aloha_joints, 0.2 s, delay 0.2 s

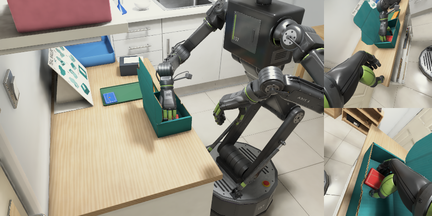R joints 38 21 -50 94 52 -69 -17, 460 -4 820, 0 -2 -100, 40 92 -2, 71, tips 15 4 124, 21 90 125, 4 90 125, -13 90 122, -27 88 109. L joints 17 67 -4 118 92 -80 -24, 389 297 991, -1 0 -100, -56 83 0, 31, tips 15 -24 124, 21 -70 126, 4 -70 125, -12 -70 122, -27 -72 110. Torso joints 435. Base. Camera 919 864 1589, -35 -73 -59, -89 45 -3
[0.305, 1.161, -0.068, 2.064, 1.605, -1.389, -0.419, 0.32, 0.015, -0.024, 0.124, 0.021, -0.070, 0.126, 0.004, -0.070, 0.125, -0.012, -0.070, 0.122, -0.027, -0.072, 0.110, 0.662, 0.360, -0.878, 1.648, 0.910, -1.200, -0.303, 0.74, 0.015, 0.004, 0.124, 0.021, 0.090, 0.125, 0.004, 0.090, 0.125, -0.013, 0.090, 0.122, -0.027, 0.088, 0.109, 0.435, 0.000, 0.000, 0.000]

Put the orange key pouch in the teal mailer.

[0.304, 1.161, -0.068, 2.065, 1.605, -1.388, -0.419, 0.32, 0.016, -0.024, 0.124, 0.021, -0.069, 0.126, 0.004, -0.070, 0.125, -0.012, -0.070, 0.122, -0.027, -0.071, 0.109, 0.708, 0.367, -0.859, 1.726, 0.930, -1.286, -0.238, 0.73, 0.015, 0.003, 0.124, 0.021, 0.090, 0.125, 0.004, 0.090, 0.125, -0.013, 0.090, 0.122, -0.027, 0.091, 0.108, 0.435, 0.000, 0.000, 0.000]
